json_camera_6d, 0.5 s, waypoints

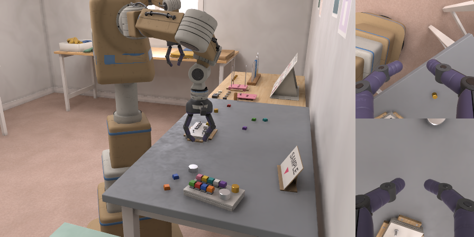R 75 68 1146, 1 94 34, -100 3 -7, 25, tips 0 -21 146, 0 20 147. L -15 -301 1755, 0 94 35, 83 -20 53, 32, tips 0 24 147, 0 -24 147. Base. Camera 1378, -1 -94 -34
{"right": {"position": [0.075, 0.068, 1.146], "rotation": [0.075, 0.341, -0.937, -0.997, 0.033, -0.068], "gripper": 0.025, "thumb": [0.000, -0.021, 0.146], "index": [0.000, 0.020, 0.147]}, "left": {"position": [-0.015, -0.301, 1.755], "rotation": [-0.564, -0.284, 0.776, 0.826, -0.197, 0.528], "gripper": 0.032, "thumb": [0.000, 0.024, 0.147], "index": [0.000, -0.024, 0.147]}, "base": [0.000, 0.000, 0.000]}

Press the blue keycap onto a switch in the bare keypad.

{"right": {"position": [-0.004, 0.128, 1.026], "rotation": [0.300, 0.321, -0.898, -0.954, 0.104, -0.282], "gripper": 0.025, "thumb": [0.000, -0.022, 0.146], "index": [0.000, 0.021, 0.147]}, "left": {"position": [-0.016, -0.301, 1.755], "rotation": [-0.564, -0.285, 0.776, 0.826, -0.198, 0.528], "gripper": 0.032, "thumb": [0.000, 0.024, 0.147], "index": [0.000, -0.024, 0.147]}, "base": [0.000, 0.000, 0.000]}
